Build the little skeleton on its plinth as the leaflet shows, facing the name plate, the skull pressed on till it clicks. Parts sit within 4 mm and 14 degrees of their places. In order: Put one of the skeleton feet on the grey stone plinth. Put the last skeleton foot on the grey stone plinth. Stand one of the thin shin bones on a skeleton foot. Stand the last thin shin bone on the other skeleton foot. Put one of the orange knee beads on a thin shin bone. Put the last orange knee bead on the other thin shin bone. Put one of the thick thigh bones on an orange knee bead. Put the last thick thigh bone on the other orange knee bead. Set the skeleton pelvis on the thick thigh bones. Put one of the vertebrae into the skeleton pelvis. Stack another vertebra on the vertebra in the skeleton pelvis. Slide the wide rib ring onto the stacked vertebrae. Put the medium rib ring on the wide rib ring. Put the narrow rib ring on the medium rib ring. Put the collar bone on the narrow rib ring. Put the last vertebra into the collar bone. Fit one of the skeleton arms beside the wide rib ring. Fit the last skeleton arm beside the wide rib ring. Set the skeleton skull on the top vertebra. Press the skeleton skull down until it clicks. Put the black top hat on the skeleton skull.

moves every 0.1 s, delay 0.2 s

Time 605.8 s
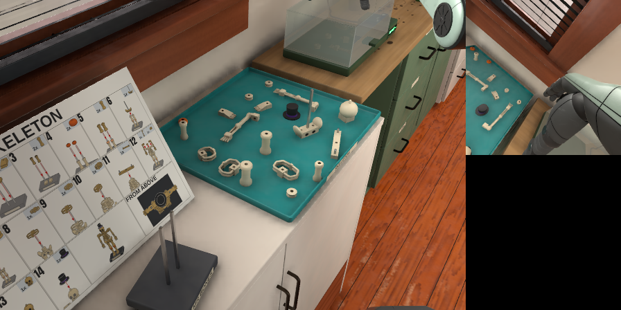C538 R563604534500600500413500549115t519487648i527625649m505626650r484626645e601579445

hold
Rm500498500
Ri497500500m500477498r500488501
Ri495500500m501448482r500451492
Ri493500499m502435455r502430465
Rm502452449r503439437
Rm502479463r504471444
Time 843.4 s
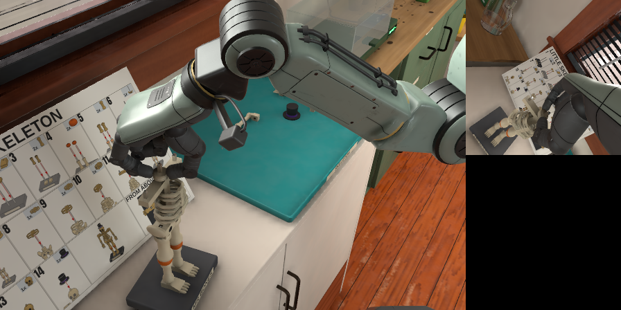C538 R473610378499598518400498509008t522537628i524573631m508554575r487551568e577594389

R500498500
R500497500t500499499i500501500
R500494499t500499500i500501500
R500490498t500496500i500503500
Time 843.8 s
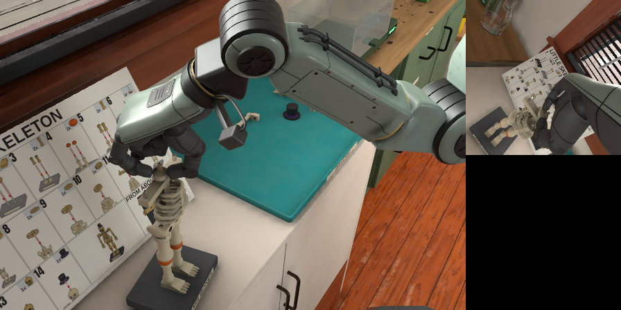C538 R473609378499598518400498509009t522535629i524574631m508554575r487551568e577594389

R500488498t500493500i499508499m500499504r500499503
R500488498t500495500m500499507r500498507
R501493498t500499500m500501508r500497508
R500497499m500500507r500498508
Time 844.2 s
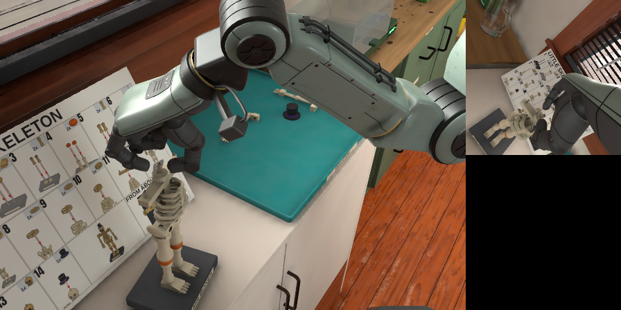C538 R473605377499598518400497509017t522530628i524579630m508553577r487551569e575593388

Rm500500507
Ri500499500r500500503
Ri500500501r500500502
Rt500497505i498504507m500500501
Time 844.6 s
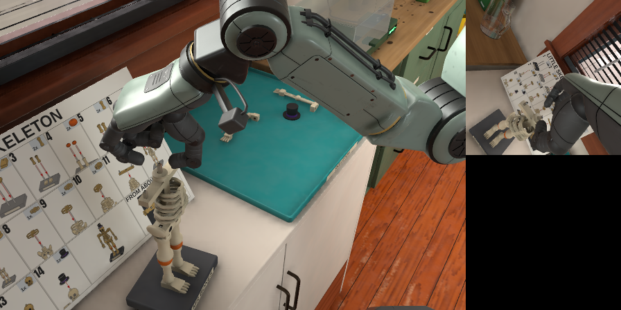C538 R474604376499598518400498509018t522530629i523583630m508553587r487548578e574593388

Rt500486516i496517517
Rt502472520i497533518m500500501
Rt498465514i499533511
Rt498472504i501524501
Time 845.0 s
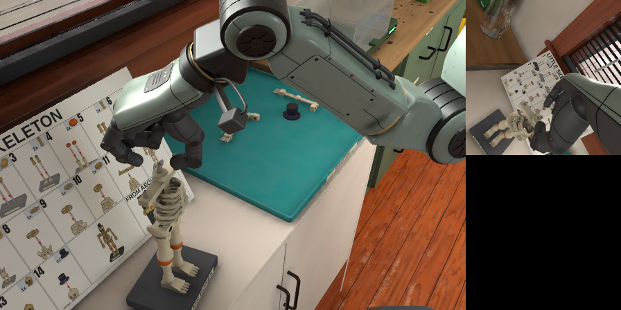C538 R474604376499598518400498509032t523522639i520594644m508553589r487548580e574593388

Rt497484499
Rt498493498i500504499
hold
hold
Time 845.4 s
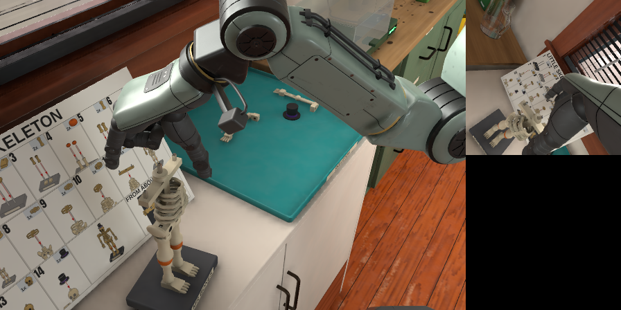C538 R474604376499598518400498509080t520489648i520624649m508553589r487548580e574593388

Rt500499500
R501500501t500505501i500498500
R502497505t500509501i500495501
R503494511500501500500t500512501i500493501
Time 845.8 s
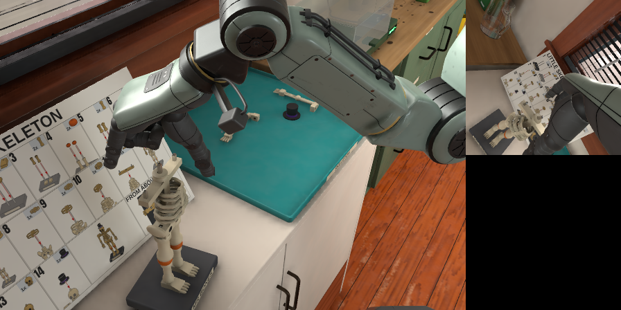C538 R474604376499598518400498509083t519487647i520625648m508553589r487548580e574593388

R506497520500502500500t500512500i500491501
R509503530499503500500t500511500i500490501
R511509539499504500500t500511500i500489500
R513513545499504500500t500511500i500489500
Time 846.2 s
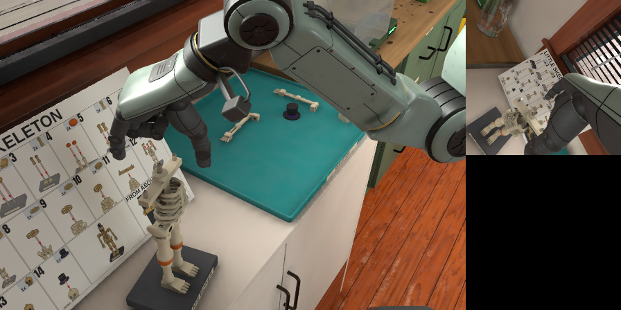C538 R476603383500598518401498511063t520502649i520615650m508553589r487548580e577594391

R513514547499504500500t500511500i500489500
R513516546499505500500t500511500i500490500
R513517546499505500500t500510500i500489500
R513518546500505500500t500509500i500489500
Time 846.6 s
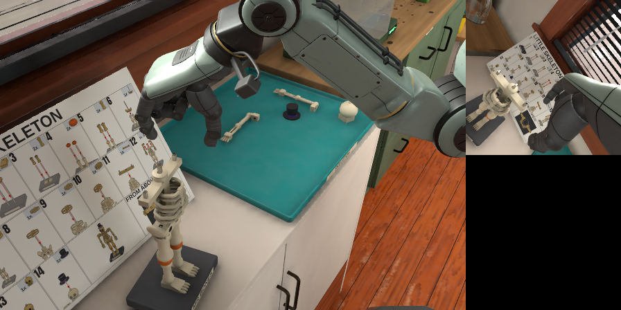C538 R481608403501599515402498518043t519515649i520601650m508553589r487548580e585596397

R513518546500505500500t500509500i500489500
R513518546500504500500t500509500i500489500
R512519546499504500500t500509500i500489500
R512519545499505501500t500499500i499499500
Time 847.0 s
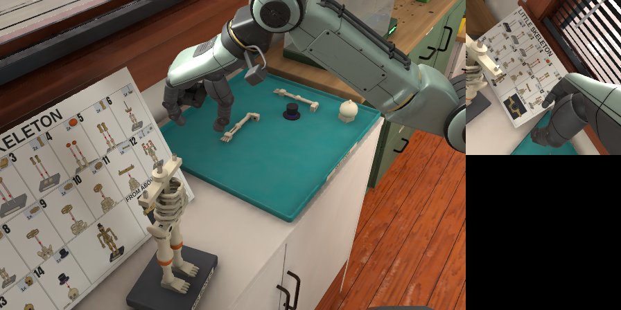C538 R487616423502599514403498525025t519526649i520588650m508553589r487548580e592598400

R512519545500505501500t501511497i502487497m500500498r500501498
R513520544500505500500t500500499i500498500m500499500r500501500
R513521544500505500500t500503500i500496500
R512521545500504500500t499499501m500500501r500500501
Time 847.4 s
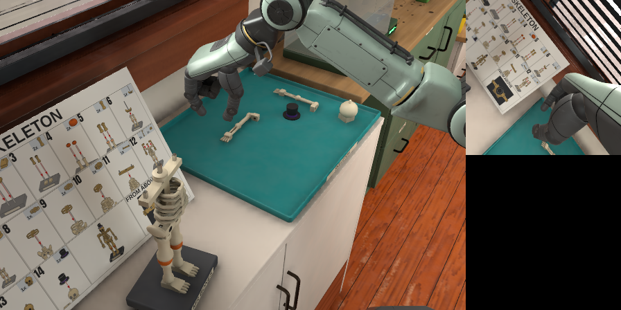C538 R492625444502599512405498531012t520534648i521577649m508553589r487549579e595598402

R512521545499504500500t500501501
R512521545499505500500t501509498i502490497m500500499
R512521544500505500500t503526492i505473491m500500497r500500497
R512521544500505501500t500501500i500500501m500500501r500499500
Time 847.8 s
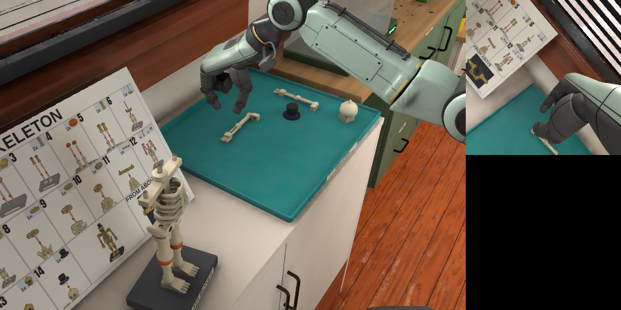C538 R497634464503600509407499538011t519535648i521577650m508552589r487549579e594598406

R512523543500505501500t500509498i500495499m500500499r500500498
R511523543500504500500t499488504i497514504m500500502r500500502
R510524542500504500500t499491502
R510524540500504500500
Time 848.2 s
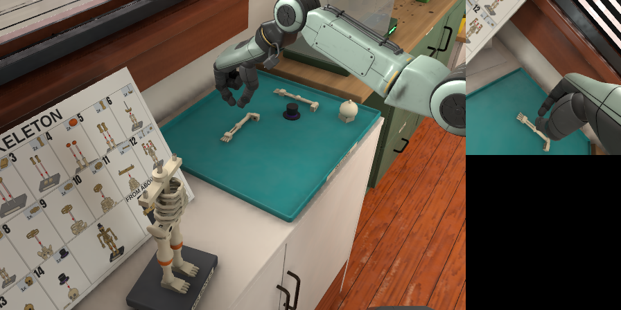C538 R503645483503600508410499545000t520546646i522566648m508552588r487548578e591596412

R509522533500504500500
R506519525500503500500
R503515515500502500500
R501511507
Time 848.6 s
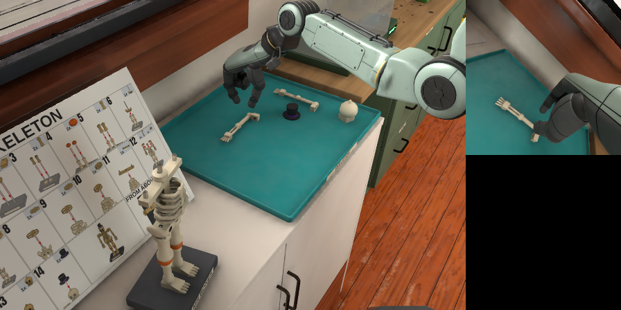C538 R507655500504600506413500550010t519536648i521576650m508552589r487549580e588594420

R500505502501501500500
hold
R500500499
hold
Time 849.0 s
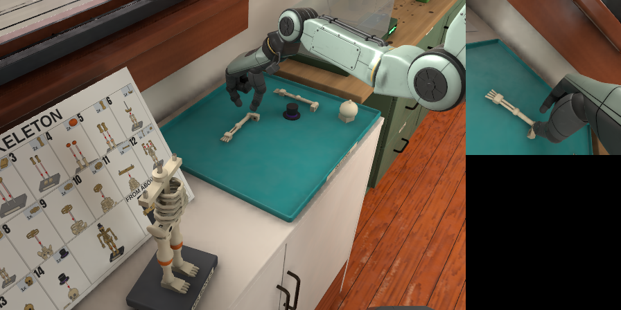C538 R507659503504600506414500551010t519535648i521576650m508552589r487549580e587594421

R499500499
R497501495
R495502490
R493504485
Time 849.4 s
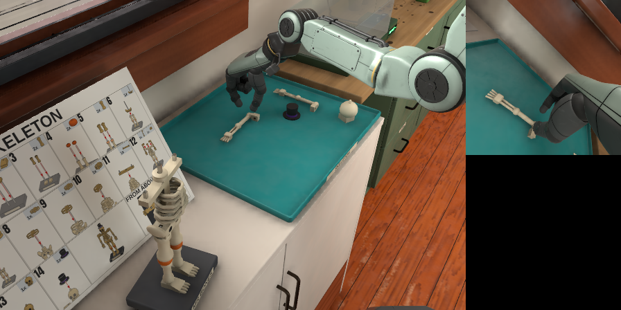C538 R507659502504600506414500551010t519535648i521576650m508552589r487549580e587594421

R493506483
R494511486
R497514492
R499512497
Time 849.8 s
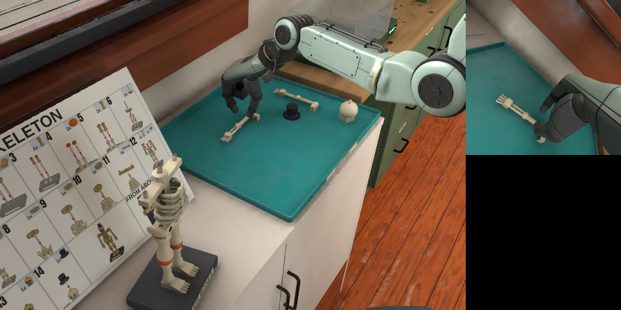C538 R504661496504600506414500551010t519535648i521576650m508552589r487549580e588595417

R500509500
hold
R500501500
hold
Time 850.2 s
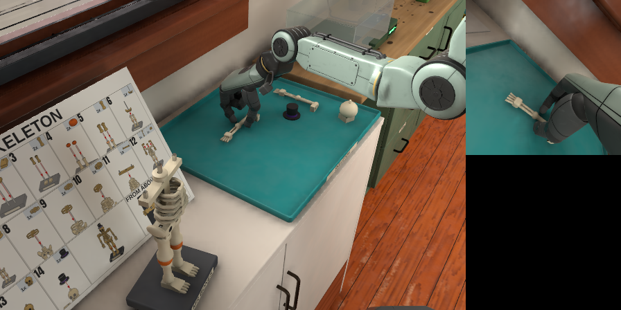C538 R504666494504600506414500551010t519535648i521576650m508552589r487549580e588595417

hold
R500501500t500501500i500498500
Rt500504500i500495500
R500502500
R500503500t500504500i501494500
R501504499t500504500i501493499
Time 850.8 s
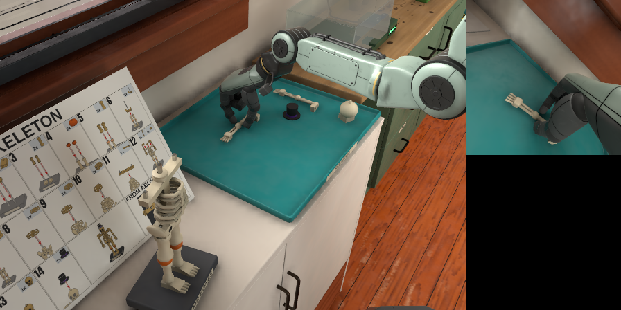C538 R504666495503600506414500551006t519538648i521574651m508552589r487549580e588595418

R501505499i501493499
Rt500504500i501493499
R502505498t500504500i501494500
Rt500504500i501494500
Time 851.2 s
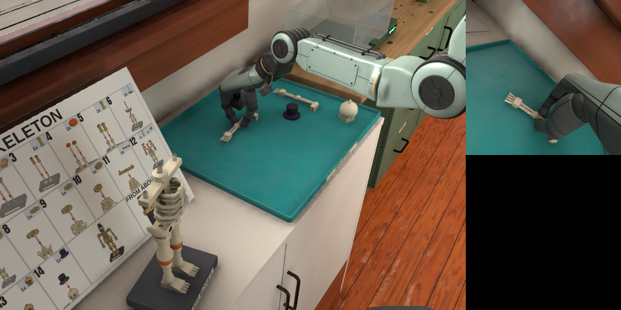C538 R503666495503600507414499551000t520542648i521570651m508552589r487549580e587595418

Rt500501500i501496499
Rt500504498i501493497m500500498r500500498
R502505498i501492497m500499496r500500496
R502500498t501507498i502490497
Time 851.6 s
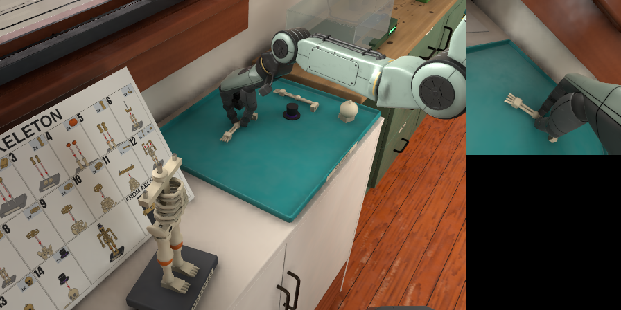C538 R503666495503600507414499551000t519543649i522568651m508552589r487549579e588595418

R502493498m500500496r500500496
R501485500i501493498m500500496r500500497
R500480500m500500496r500500497
R500483500m500500496r500501497
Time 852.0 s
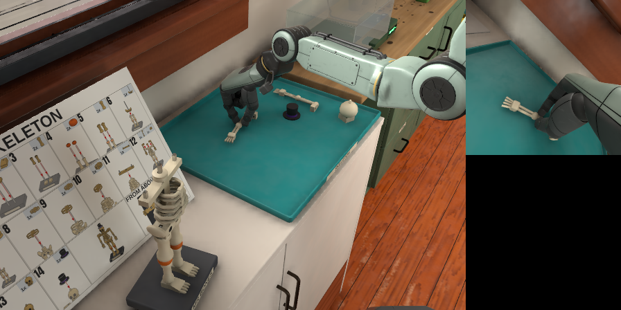C538 R504663494504600506414500551000t519543649i522566651m508552584r487549574e588595417

R499488500
R499494500
Rm500501498r500501498
hold
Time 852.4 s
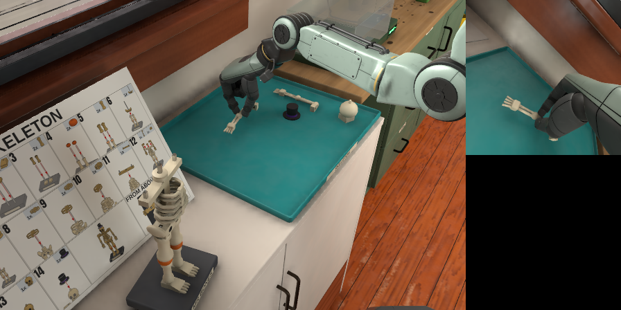C538 R504658494504600506414500551000t519543649i522566651m508552580r487550571e588595417

hold
R499493501
R497484501501499500500
R493475500504499500500
R488468499507499500500
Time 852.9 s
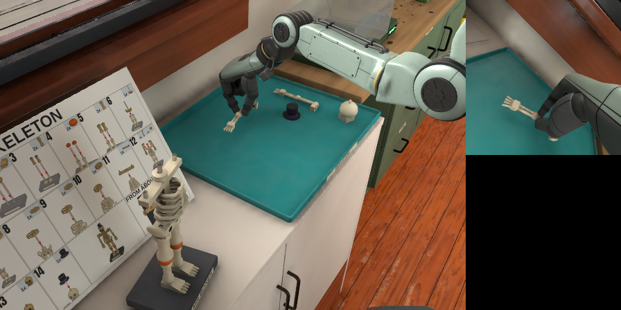C538 R503655495504600506414500551000t519543649i522566651m508553579r487551570e588595417

R482461498510498500500
R477456495512498500500
R473456491514499501500
R472457488516499502500
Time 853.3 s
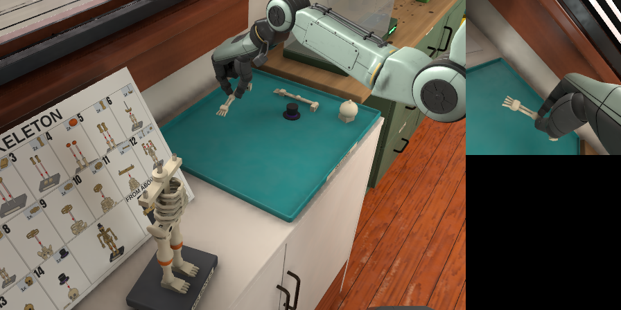C538 R497640494503598519413494549000t519543649i522566651m508553579r487551570e586595415

R473458483516499502500
R473460479516500503500
R474462476516500504500
R476464472516499505500
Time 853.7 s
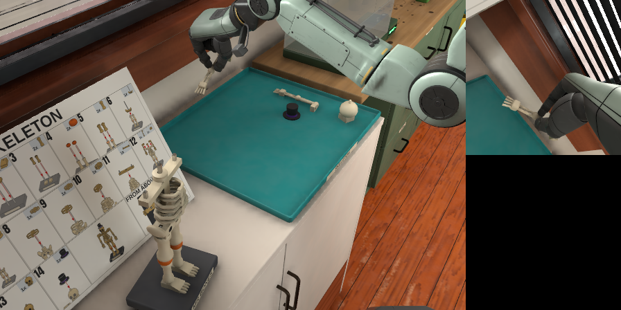C538 R485620489500591541413480545000t519543649i522566651m508553579r487551570e583595411

R477465468516498506500
R479467466515498507500
R481470463514497507500
R482472460514496507500
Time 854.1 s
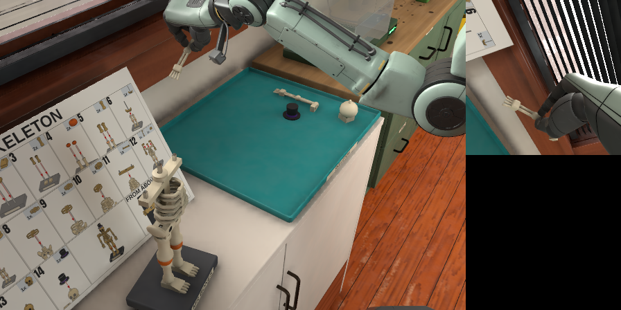C538 R474603477492578562415462536000t519543649i522566651m508553579r487551570e583596405

R484473458514495507500
R486475456513494507500
R489479455513493507500
R490481453513492507500
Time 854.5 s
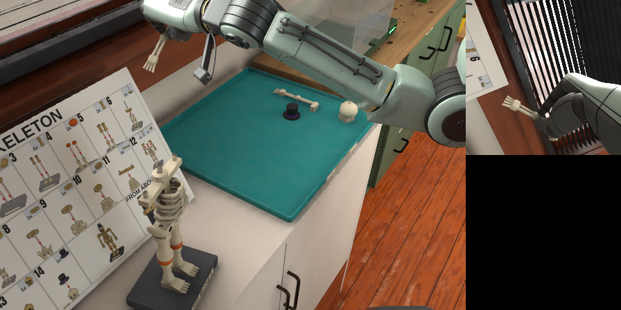C538 R466590459480561576418447521000t519543649i522566651m508553579r487551570e586596400

R492484452512492506500
R494486451512491506500
R495489450512490505500
R497492450511490505500t503507498
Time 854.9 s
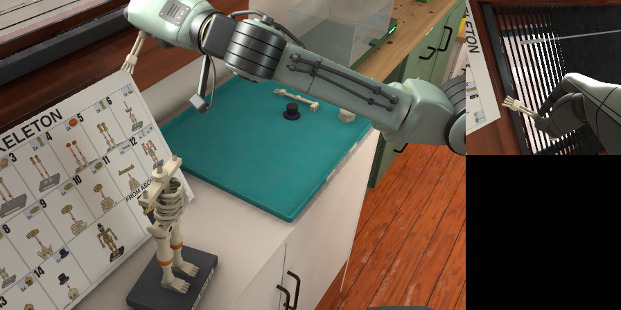C538 R461581438465543583423436500000t519543649i522566651m508553579r487551570e590597396

R499495450511489504500
R501497449511488503500
R503500449511488502500
R504503449511488502500
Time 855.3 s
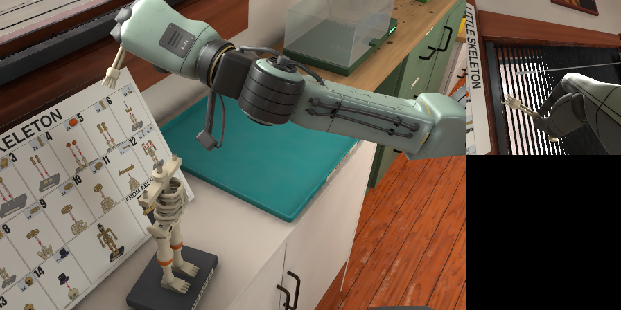C538 R460576415449525582429433477000t521543649i522566651m508553579r487551570e596598395

R506508450511488501500
R508511451511488500500
R510514452512487500500
R512518453512487499500
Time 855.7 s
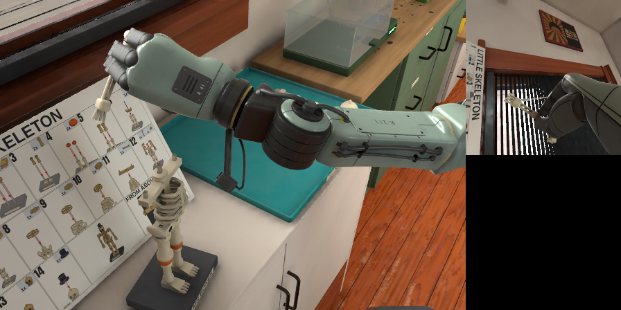C538 R462577391434510575437437453000t521543649i522566651m508553579r487551570e601598395

R513521455512487498500
R514525458513488497500t500507498
R515529462514488497500
R516532466514488496500
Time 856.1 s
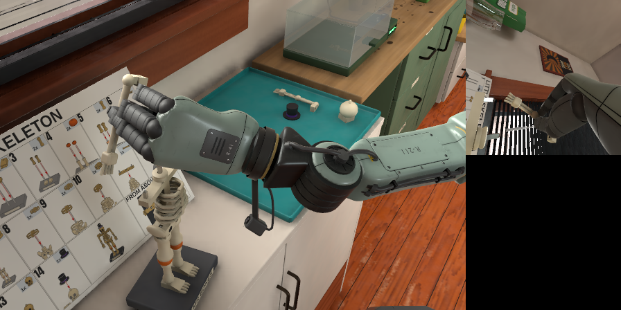C538 R467585370421499561448449432000t521543649i522566651m508553579r487551570e607599397

R515536472514489495500
R513538479514491495500
R507536490512493495500
R501531499510495496500
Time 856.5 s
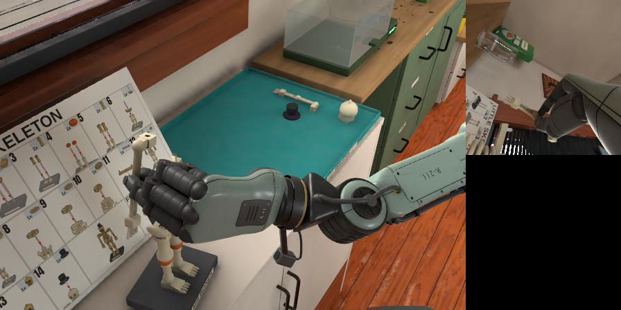C538 R474599355412491546459469415000t520543649i522566651m508553579r487551570e611598400

R496522505506497497500
R494512508503499498500
R495504506
hold
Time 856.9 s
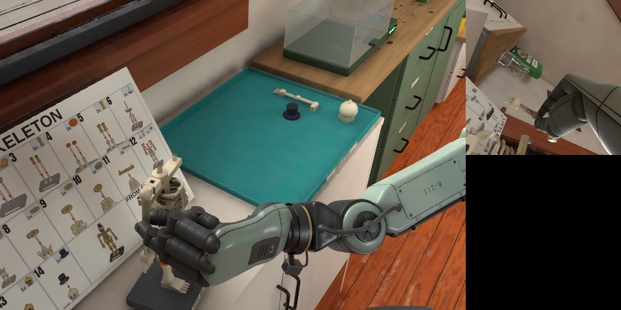C538 R474610354408490539463482409000t520543649i522566651m508553579r487551570e612598400

hold
hold
R499504503501500499500
R498509507502500498500
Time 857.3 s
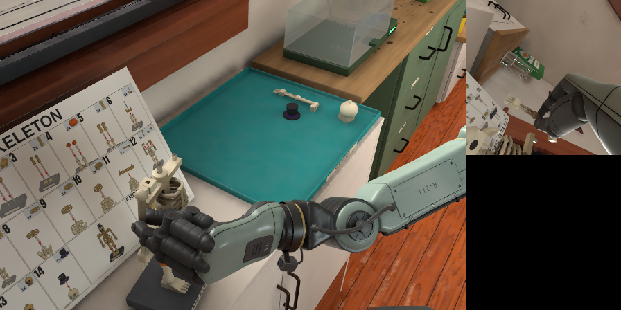C538 R473611355408490539463483409000t520543649i522566651m508553579r487551570e612598400

R497510509503500498500
R496509510503500498500
R497506508502500498500
R498503506501500499500
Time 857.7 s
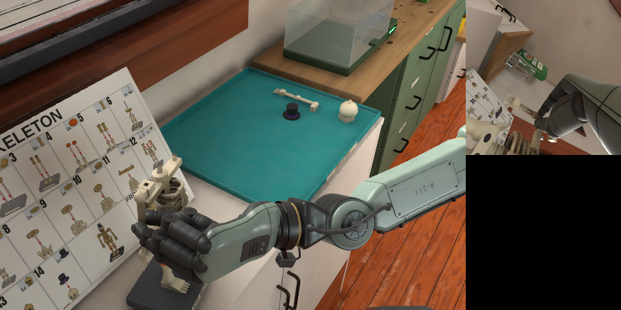C538 R472615358408491539463487408000t520543649i522566651m508553579r487551570e612598400

R499502504
R499502502
R500503501
R500504501
